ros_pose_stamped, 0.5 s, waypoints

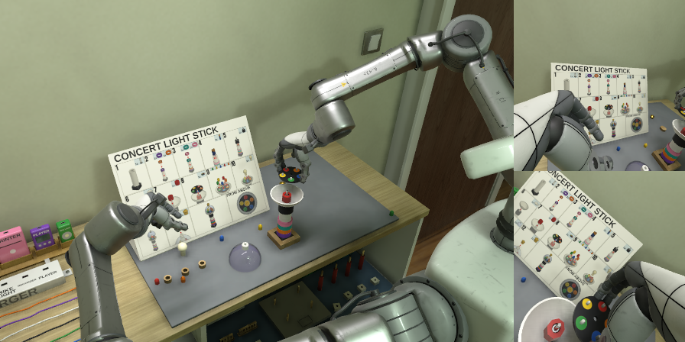R 635 -38 212, 0 0 -100, 99 10 0, 60, tips 12 13 134, 26 88 135, 7 90 135, -11 47 60. L 608 323 246, -11 -69 -71, -99 16 0, 13, tips 15 -30 134, 16 -71 135, 7 -47 80, -11 -43 71. Base. Camera -137 686 986, 64 -50 -59, -60 -80 3
right_pose: {position: {x: 0.6352, y: -0.0378, z: 0.2124}, orientation: {x: 0.670, y: 0.742, z: 0.001, w: 0.002}}
right_gripper: {position: 0.0596}
right_thumb: {thumb_x: 0.0124, thumb_y: 0.0128, thumb_z: 0.1339}
right_index: {index_x: 0.0257, index_y: 0.0876, index_z: 0.1354}
right_middle: {middle_x: 0.0068, middle_y: 0.0896, middle_z: 0.1353}
right_ring: {ring_x: -0.0115, ring_y: 0.0469, ring_z: 0.0602}
left_pose: {position: {x: 0.6084, y: 0.3226, z: 0.2457}, orientation: {x: 0.599, y: -0.705, z: 0.246, w: 0.290}}
left_gripper: {position: 0.0131}
left_thumb: {thumb_x: 0.0152, thumb_y: -0.0299, thumb_z: 0.1338}
left_index: {index_x: 0.0163, index_y: -0.0715, index_z: 0.1352}
left_middle: {middle_x: 0.0068, middle_y: -0.0469, middle_z: 0.0799}
left_ring: {ring_x: -0.0107, ring_y: -0.0433, ring_z: 0.0715}
base: {forward: 0.0000, left: 0.0000, turn_left: 0.000}

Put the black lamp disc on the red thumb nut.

right_pose: {position: {x: 0.6075, y: -0.0002, z: 0.2027}, orientation: {x: 0.667, y: 0.745, z: 0.000, w: 0.002}}
right_gripper: {position: 0.0446}
right_thumb: {thumb_x: 0.0124, thumb_y: 0.0278, thumb_z: 0.1320}
right_index: {index_x: 0.0247, index_y: 0.0794, index_z: 0.1349}
right_middle: {middle_x: 0.0069, middle_y: 0.0834, middle_z: 0.1342}
right_ring: {ring_x: -0.0115, ring_y: 0.0464, ring_z: 0.0601}
left_pose: {position: {x: 0.6084, y: 0.3227, z: 0.2455}, orientation: {x: 0.599, y: -0.704, z: 0.246, w: 0.290}}
left_gripper: {position: 0.0126}
left_thumb: {thumb_x: 0.0151, thumb_y: -0.0295, thumb_z: 0.1338}
left_index: {index_x: 0.0163, index_y: -0.0708, index_z: 0.1351}
left_middle: {middle_x: 0.0066, middle_y: -0.0471, middle_z: 0.0799}
left_ring: {ring_x: -0.0106, ring_y: -0.0433, ring_z: 0.0711}
